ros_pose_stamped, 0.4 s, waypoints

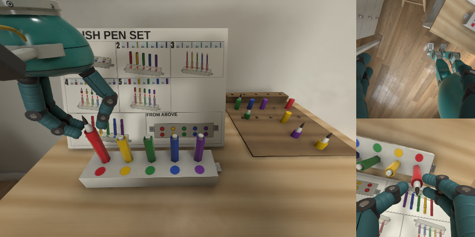R 410 35 137, -1 0 -100, 12 99 0, 20, tips 0 -19 145, 12 18 146, -12 18 147. L 313 358 418, 0 -1 -100, 1 -100 1, 126, tips 0 75 145, 12 -74 147, -12 -74 147. Base. Head -24 37. Camera 188 -35 278, 73 -33 -60, -41 -91 0
right_pose: {position: {x: 0.4097, y: 0.0352, z: 0.1368}, orientation: {x: -0.060, y: -0.998, z: 0.002, w: 0.003}}
right_gripper: {position: 0.0202}
right_thumb: {thumb_x: 0.0000, thumb_y: -0.0193, thumb_z: 0.1452}
right_index: {index_x: 0.0115, index_y: 0.0179, index_z: 0.1463}
right_middle: {middle_x: -0.0115, middle_y: 0.0180, middle_z: 0.1468}
left_pose: {position: {x: 0.3133, y: 0.3577, z: 0.4181}, orientation: {x: 1.000, y: 0.003, z: 0.001, w: 0.003}}
left_gripper: {position: 0.1261}
left_thumb: {thumb_x: 0.0000, thumb_y: 0.0751, thumb_z: 0.1455}
left_index: {index_x: 0.0115, index_y: -0.0741, index_z: 0.1465}
left_middle: {middle_x: -0.0115, middle_y: -0.0741, middle_z: 0.1465}
base: {forward: 0.0000, left: 0.0000, turn_left: 0.000}
head: {pan: -0.420, tilt: 0.640}

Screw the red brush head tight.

right_pose: {position: {x: 0.4117, y: 0.0355, z: 0.1365}, orientation: {x: 0.385, y: -0.923, z: 0.000, w: 0.002}}
right_gripper: {position: 0.0199}
right_thumb: {thumb_x: 0.0000, thumb_y: -0.0190, thumb_z: 0.1452}
right_index: {index_x: 0.0115, index_y: 0.0177, index_z: 0.1462}
right_middle: {middle_x: -0.0115, middle_y: 0.0173, middle_z: 0.1467}
left_pose: {position: {x: 0.3133, y: 0.3577, z: 0.4182}, orientation: {x: 1.000, y: 0.003, z: 0.001, w: 0.003}}
base: {forward: -0.0001, left: -0.0002, turn_left: 0.000}
